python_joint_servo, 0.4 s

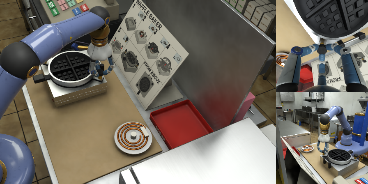R joints -4 36 28 70 -17 78 2, 565 190 126, 0 0 -100, 88 48 0, 22, tips 0 -19 146, 16 11 146, -16 10 145. Torso joints 480. Base. Camera 256 -578 938, 37 56 -74, 88 -46 8
arm.servo_j([-0.068, 0.630, 0.494, 1.228, -0.293, 1.353, 0.038])
arm.gripper.move(0.022)
arm.move_thumb(0.000, -0.019, 0.146)
arm.move_index(0.016, 0.011, 0.146)
arm.move_middle(-0.016, 0.010, 0.145)
torso.move(0.480)
base.move(0.000, 0.000, 0.000)

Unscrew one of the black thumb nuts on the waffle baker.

arm.servo_j([0.035, 0.676, 0.691, 1.217, -0.418, 1.391, -0.779])
arm.gripper.move(0.023)
arm.move_thumb(0.000, 0.012, 0.126)
arm.move_index(-0.019, -0.013, 0.114)
arm.move_middle(0.020, -0.011, 0.114)
